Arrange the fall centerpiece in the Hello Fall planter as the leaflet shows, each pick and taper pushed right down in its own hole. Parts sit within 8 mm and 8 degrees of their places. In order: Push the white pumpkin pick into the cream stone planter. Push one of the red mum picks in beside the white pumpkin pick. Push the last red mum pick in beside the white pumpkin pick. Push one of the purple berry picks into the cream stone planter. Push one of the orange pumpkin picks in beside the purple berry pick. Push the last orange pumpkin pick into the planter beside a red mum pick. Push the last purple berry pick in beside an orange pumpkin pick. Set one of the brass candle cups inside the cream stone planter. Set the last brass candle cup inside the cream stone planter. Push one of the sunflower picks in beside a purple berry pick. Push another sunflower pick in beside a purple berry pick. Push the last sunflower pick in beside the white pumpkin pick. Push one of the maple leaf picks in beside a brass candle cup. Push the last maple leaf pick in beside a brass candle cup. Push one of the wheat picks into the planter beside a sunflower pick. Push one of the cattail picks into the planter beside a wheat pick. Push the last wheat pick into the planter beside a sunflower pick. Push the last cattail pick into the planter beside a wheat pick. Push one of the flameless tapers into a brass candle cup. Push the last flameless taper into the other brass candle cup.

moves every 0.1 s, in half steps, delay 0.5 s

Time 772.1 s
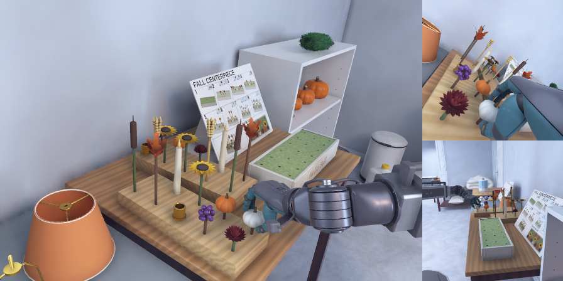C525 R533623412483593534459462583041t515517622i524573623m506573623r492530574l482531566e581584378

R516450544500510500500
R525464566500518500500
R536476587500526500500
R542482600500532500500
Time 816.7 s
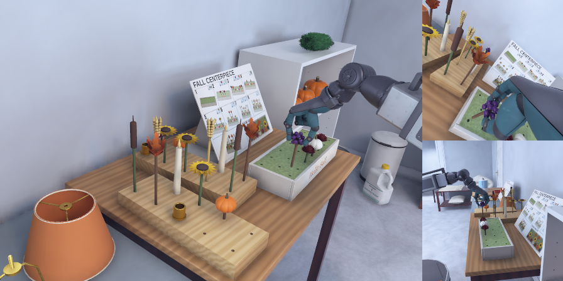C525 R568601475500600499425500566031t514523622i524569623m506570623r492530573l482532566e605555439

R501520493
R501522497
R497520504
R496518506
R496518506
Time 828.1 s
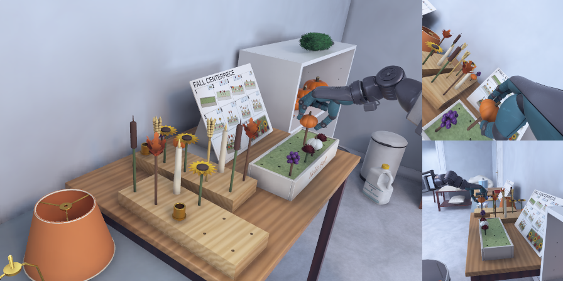C525 R577592484468592522416462538041t515517622i524573623m506573623r492530571l483531564e626560443

hold
hold
hold
hold
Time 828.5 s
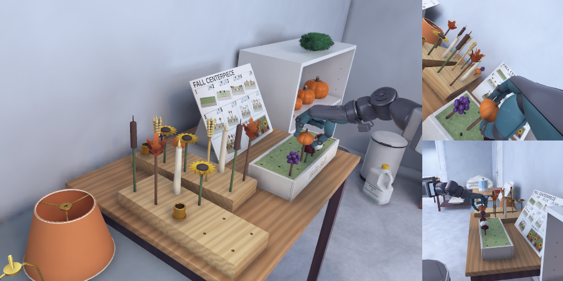C525 R577604484468592522416462538041t515517622i524573623m506573623r492530571l483531564e627570442

R495510498
R493520499
R493520504
R492516506
R493516508
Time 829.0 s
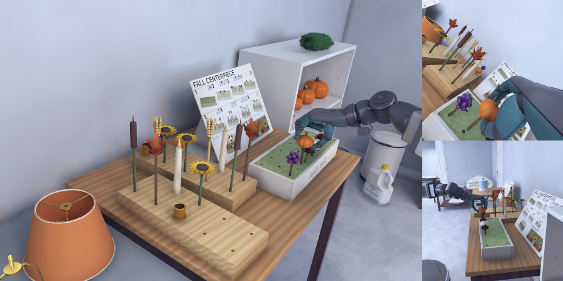C525 R577605484469592522416462538041t515517622i524573623m506573623r492530571l483531564e627570442

R494516505
R496510504
R496504502
hold
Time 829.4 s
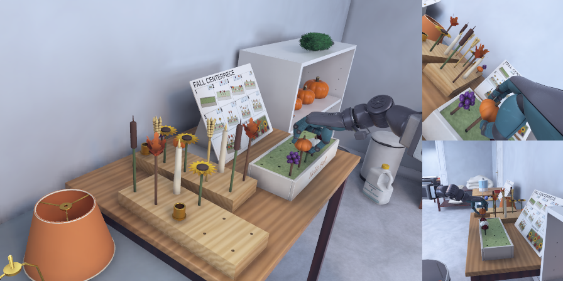C525 R576609485469592522416462538041t515517622i524573623m506573623r492530571l483531564e626573443

hold
hold
R499514498
R499530498
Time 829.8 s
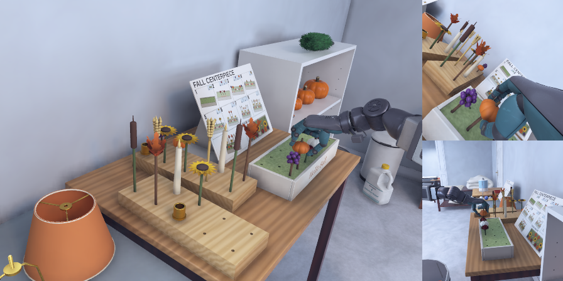C525 R575611486469592522416462538041t515517622i524573623m506573623r492530571l483531564e625575444

R501536497
R501532497
R499520498
hold
hold
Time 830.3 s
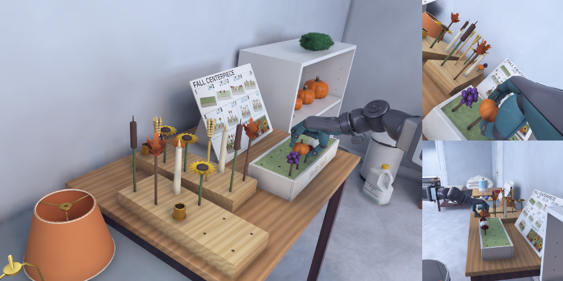C525 R575614486469592522416462538041t515517622i524573623m506573623r492530571l483531564e625577444

Rt500503500
Rt500501500i500499500m500499500r500500499
Rt500499500i500501500m500501500r500500501l500500501
Rr499500500l499500500
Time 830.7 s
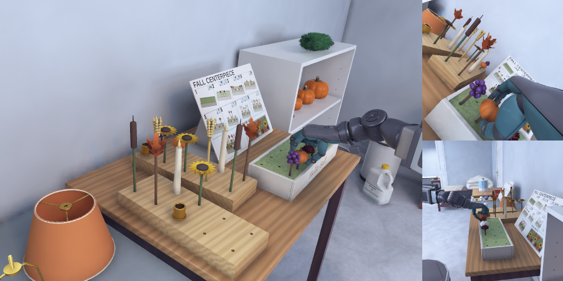C525 R576618485469592522416462538041t516517622i524573623m506573623r492530571l483531564e626581443

Rt500499500i500501500m500501500r500500499l501500500
Rt500499500i500501500m500501500r500500499l501500500
Rt500497500i500503500m500503500
Rt500494500i500508500m500508500r500500502l500501502
Rt500491500i500511500m500510500r499501503
Rt500490500i500511499m500511499r499501503l500500504
Rt500494500r499501503l500500504
Rt500498500r500501503l500501504
Rt500501500m500501500r500501502
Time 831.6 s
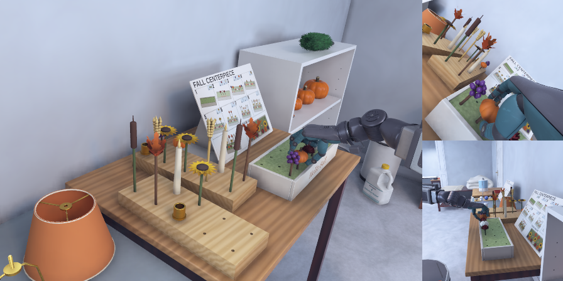C525 R576618485469592522416462538046t515515622i524576623m506576623r492530571l483531564e626581443

hold
Rt500501500r500500501l500501501
hold
hold
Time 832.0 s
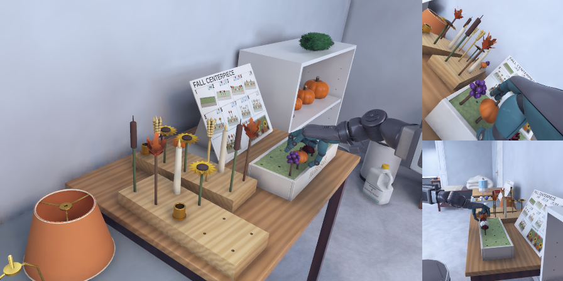C525 R576618485469592522416462538069t515505622i524588623m507588623r491531575l482531567e626581443

R498474501
R498446501
R499426498
R496422500
R478434505
R454448510t500499500i500501500m500501500
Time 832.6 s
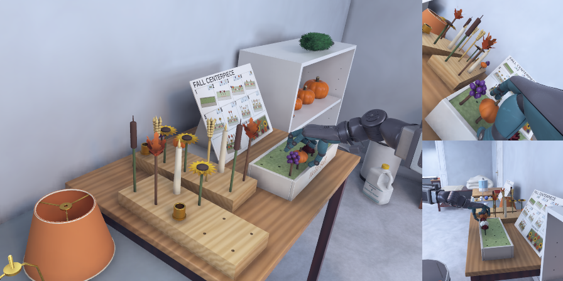C525 R576618485469592522416462538068t515506622i524589623m507589623r491532578l482532570e626581443

R423464517500498500500
R404476522498496501500
R391484524498496501500
R387488524498496501500
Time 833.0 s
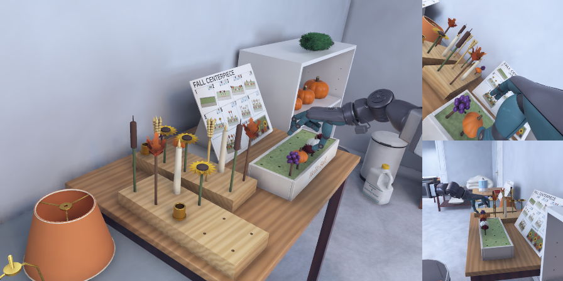C525 R574601486469592522416462539068t515506622i524589623m507589623r491532578l482532570e624567444

R382492524499496503500
R382494524499496503500
R385492525499498503500
R383492526497498504500
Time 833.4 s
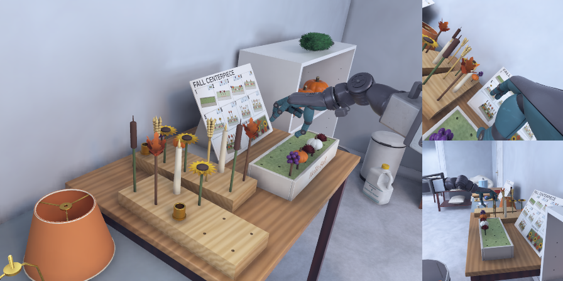C525 R556595490469593520415463537070t515505622i524590623m507590623r491532578l482532570e609562450

R385492525496496502500
R385494525498496501500
R385494525499496503500
R387494524499496503500
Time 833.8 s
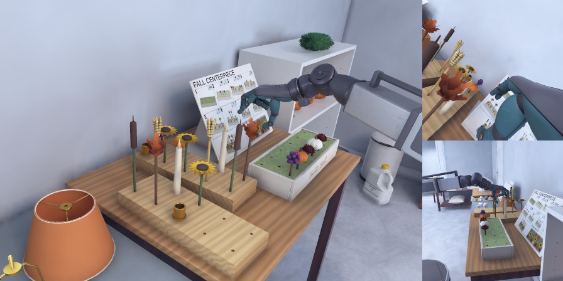C525 R532593495468593518414463536070t515505622i524590623m507590623r491532578l482532570e587559459

R391500524499496503500
R399510522499496503500
R426526517
R454542510
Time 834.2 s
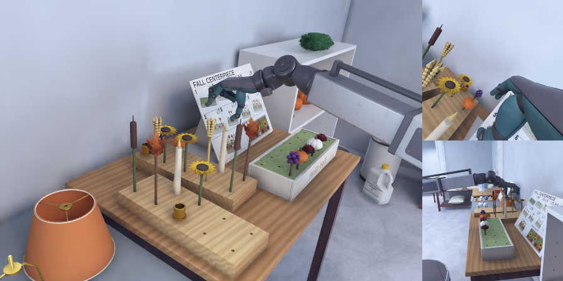C525 R507592500467593515413464534070t515505622i524590623m507590623r491532578l482532570e566557467

R478564505
R494576501
R499572498
R500556500
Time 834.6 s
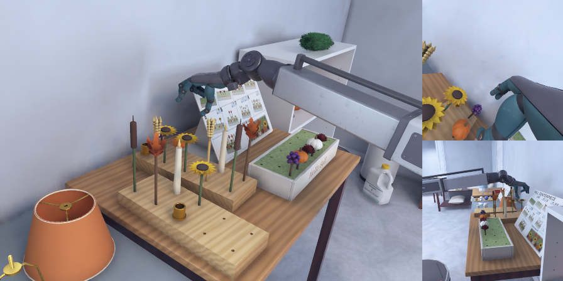C525 R487593504466593513413463532070t515505622i524590623m507590623r491532578l482532570e547559474

R500532500
R500512500
hold
hold
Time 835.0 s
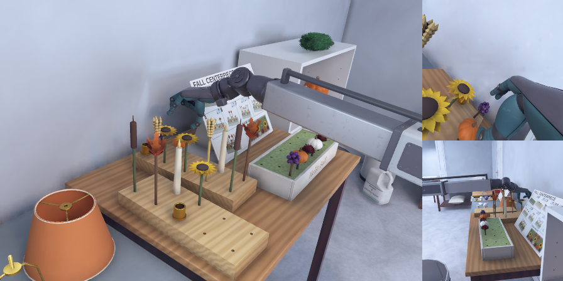C525 R485607505465593513413463532070t515505622i524590623m507590623r491532578l482532570e545571474

hold
hold
hold
hold
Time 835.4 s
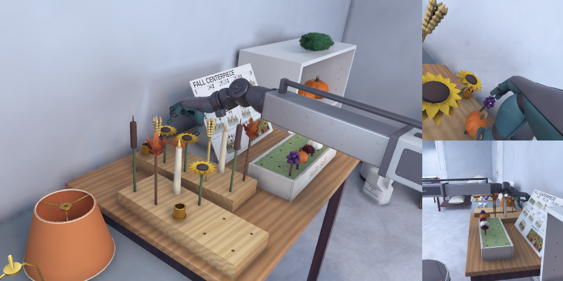C525 R485612505465593514413463532070t515505622i524590623m507590623r491532578l482532570e545575474

hold
R499514498
R498532496
R497542499
R497542499t500501500i500499500m500498500
R500540500t500504500i500496500m500495500
R498500501t500504500i500495500m500495500
R498500501t500504500i500494500m500495500
Rt500503500i500495500m500495500
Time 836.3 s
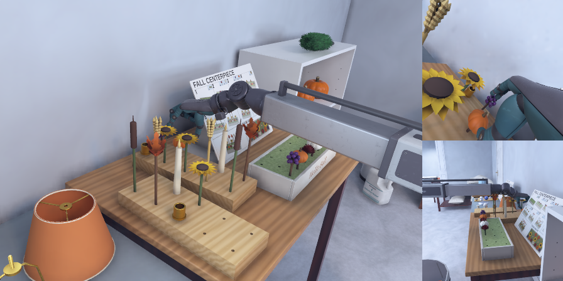C525 R485615505465593514413463532070t515505622i524590623m507590623r491532578l482532570e545578474

hold
Rt500503500
hold
Rt500499500i500499500
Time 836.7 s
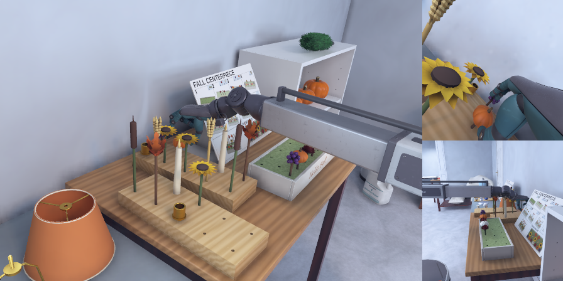C525 R484618505465593514413463532063t515508622i524586623m507586623r491532578l482532570e545581474

R500488500i500501500m500501500
R500470500500498500500t500495500i500504500m500505500
R498458501t500494500i500508500m500508500
R498458501498498501500i500507500m500507500
R499474498
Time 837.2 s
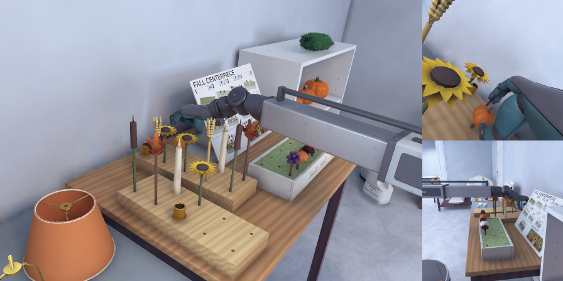C525 R484618505465593514413463532054t515513622i524581623m506581623r491532578l482532570e545581474

R500488500
hold
hold
hold
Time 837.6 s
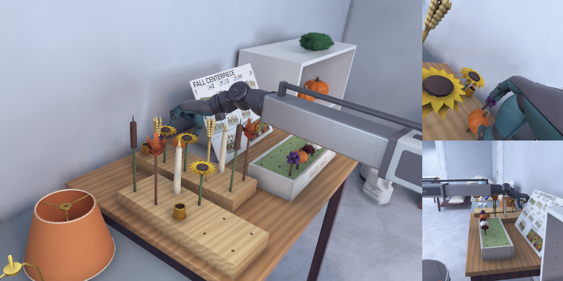C525 R484612505465593513413463531065t516507622i524587623m507587623r491532578l482532570e545575475

R497500499
R496500497 B500499500
R497500495 B499498500
R497500495 B499498500
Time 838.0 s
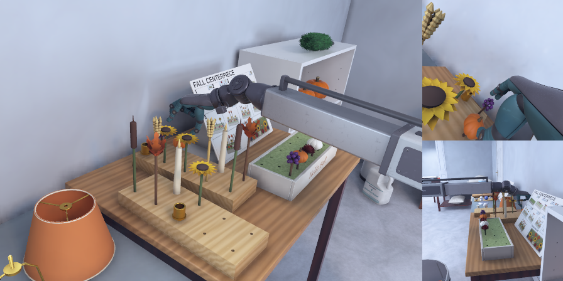C525 R484610505465593512413463531069t515506622i524590623m507590623r491532578l482532570e545573475

R495498494 B499497500
R492500493 B498496500
R494500492 B498495500
R495500489 B498495500
R491500487 B497494500
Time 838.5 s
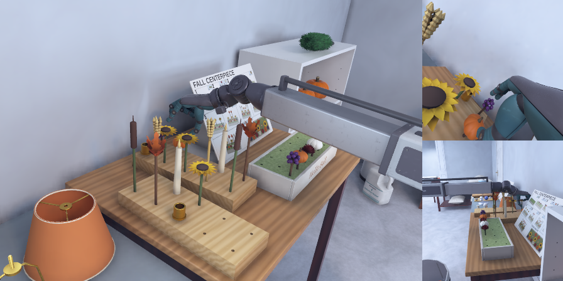C525 R484610505465593512413463531069t515506622i524590623m507590623r491532578l482532570e545573475

R489500488 B497493500
R489498488 B497492500
R488500486 B496492500
R489500483 B495491500
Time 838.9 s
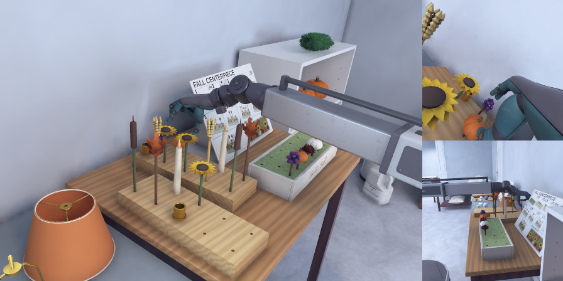C525 R484610505465593512413463531069t515506622i524590623m507590623r491532578l482532570e545573475

R488500481 B496490500
R486500480 B496489500
R483502480 B495489500
R485500479 B494489500
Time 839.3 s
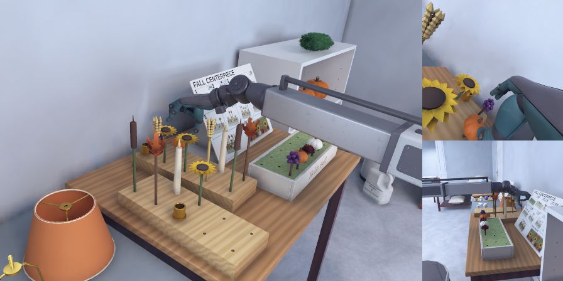C525 R484610505465593512413463531069t515506622i524590623m507590623r491532578l482532570e545573475

R485498479 B495488500
R484498477 B495487500
R482500478 B494487500
R483500475 B494487500
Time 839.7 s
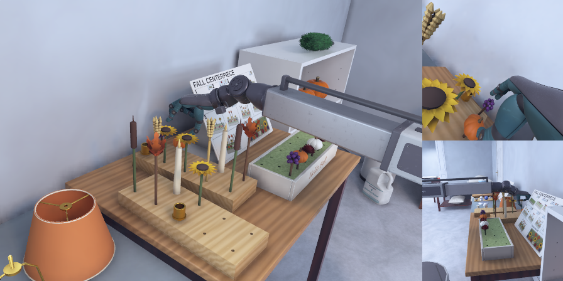C525 R484610505465593512413463531069t515506622i524590623m507590623r491532578l482532570e545573476

R482500473 B494486500
R480500474 B493485500
R480500474 B493485500
R481498471 B493485500
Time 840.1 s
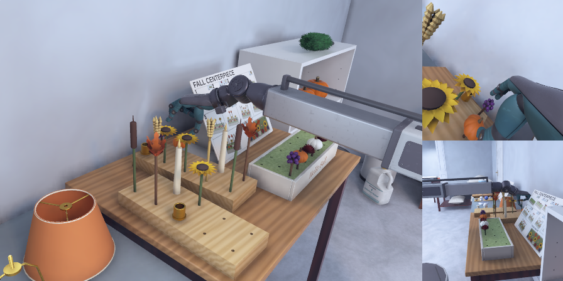C525 R484610505465593512413463531069t515506622i524590623m507590623r491532578l482532570e546573476

R479500472 B493485500
R479500472 B493485500
R478500471 B493484500
R478500471 B493484500
